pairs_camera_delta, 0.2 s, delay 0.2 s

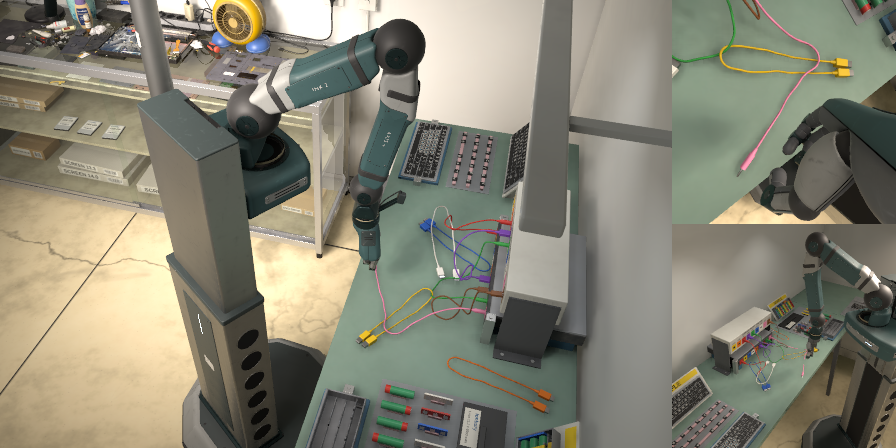R 89 66 1617, 3 17 99, 0 99 -17, 10, tips 17 29 107, 18 65 108, 7 43 74. Base. Camera 1255, 0 -72 -69

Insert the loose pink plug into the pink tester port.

position x=-52 y=+10 z=+42 rotation rx=+0.3 ry=-4.9 rz=-2.6 grip=-1 thumb thumb_x=+0 thumb_y=+0 thumb_z=+0 index index_x=+0 index_y=+0 index_z=+0 middle middle_x=+0 middle_y=+0 middle_z=+0 | base forward=+0 left=+0 turn_left=+0.0
